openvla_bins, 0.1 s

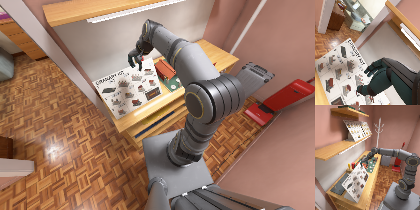R -111 -199 556, -1 54 84, -80 -51 31, 35, tips 13 15 105, 18 63 105, 4 63 105. Base. Head -15 58. Camera 716, 0 -53 -85

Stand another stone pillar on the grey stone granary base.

128 128 128 128 128 128 112 128 128 128 128 128 128 128 128 128 140 106 136 128 128
